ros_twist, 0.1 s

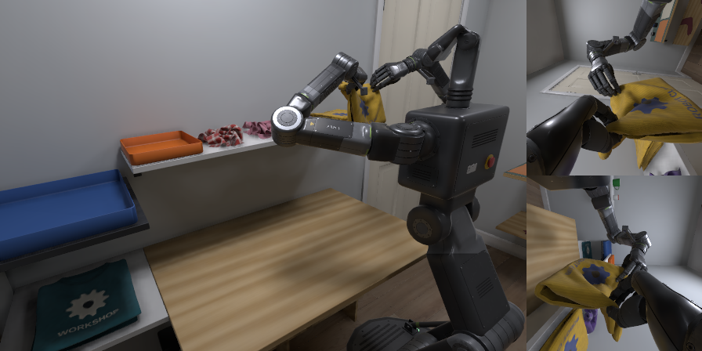R 368 -94 1381, 68 39 -62, -36 92 19, 2, tips 15 40 124, 21 57 126, 4 57 125, -12 51 122, -27 53 110. L 377 45 1383, 72 -32 -62, 12 93 -34, 4, tips 16 -39 124, 21 -58 126, 4 -57 125, -13 -52 122, -28 -54 109. Base. Camera -481 967 1493, 81 -47 -35, -52 -85 -5

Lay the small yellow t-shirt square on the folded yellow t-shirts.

right_twist: {linear: {x: 0.070, y: -0.093, z: 0.146}, angular: {x: -0.05, y: -0.04, z: -0.03}}
right_gripper: {position: 0.000}
right_thumb: {thumb_x: 0.000, thumb_y: 0.000, thumb_z: 0.000}
right_index: {index_x: 0.000, index_y: 0.000, index_z: 0.000}
right_middle: {middle_x: 0.000, middle_y: 0.000, middle_z: 0.000}
right_ring: {ring_x: 0.000, ring_y: 0.000, ring_z: 0.000}
right_little: {little_x: 0.000, little_y: 0.000, little_z: 0.000}
left_twist: {linear: {x: 0.066, y: -0.088, z: 0.154}, angular: {x: 0.00, y: 0.00, z: 0.00}}
left_gripper: {position: 0.000}
left_thumb: {thumb_x: 0.000, thumb_y: 0.000, thumb_z: 0.000}
left_index: {index_x: 0.000, index_y: 0.000, index_z: 0.000}
left_middle: {middle_x: 0.000, middle_y: 0.000, middle_z: 0.000}
left_ring: {ring_x: 0.000, ring_y: 0.000, ring_z: 0.000}
left_little: {little_x: 0.000, little_y: 0.000, little_z: 0.000}
cmd_vel: {linear: {x: 0.000, y: 0.000}, angular: {z: 0.00}}
